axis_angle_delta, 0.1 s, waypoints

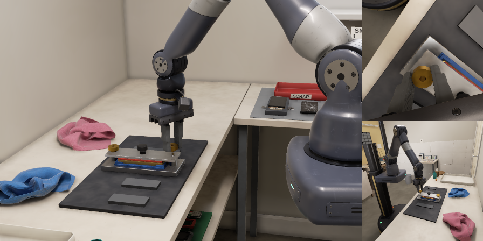R 442 -239 82, 0 -1 -100, 72 70 0, 27. Base. Camera 323 979 557, 7 -95 -32, -100 -7 -2

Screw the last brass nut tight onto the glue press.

position: 0.0 0.0 -0.8; rotation: 0.03 0.07 1.00 0.7; gripper: 1.7
base: 0.0 0.0 0.0
